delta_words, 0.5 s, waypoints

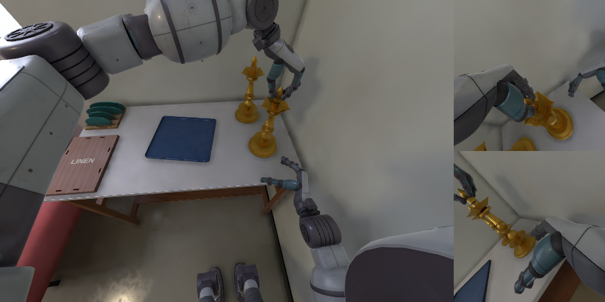R 201 561 291, -66 35 66, 73 8 68, 119, tips 21 -14 152, 30 130 154, 6 130 155. L 188 329 479, 0 100 0, -100 0 1, 15, tips 21 -39 153, 34 -72 154, 9 -76 154. Camera 651, 0 82 57, 100 0 0

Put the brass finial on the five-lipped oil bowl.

R right 0t500500500i500500500m500500500 L down 1 away 2 ccw 1 open 4t500502500i500499500m500498500
